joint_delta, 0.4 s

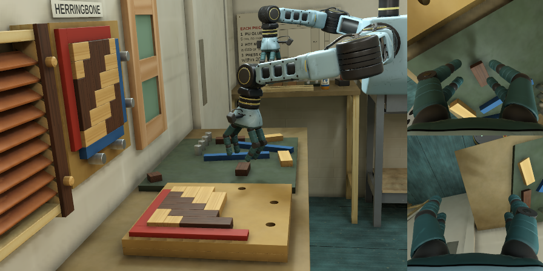R joints 106 45 -93 94 102 -98 -40, 493 -195 248, 0 0 -100, 0 100 0, 112, tips 19 -66 131, 19 66 131, -19 66 131, -19 -66 131. L joints 86 93 -95 117 -101 73 11, 409 421 91, 17 4 -98, 95 -27 15, 46, tips 18 31 131, 19 -31 130, -19 -31 131, -19 30 131. Torso joints 744. Base. Camera -18 1604 462, 41 -88 -24, -91 -40 -7

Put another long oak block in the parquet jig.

R499501500501500501500500 L519327478540493546587501t500500500i500500500m500500500r500500500 T501 B500500500
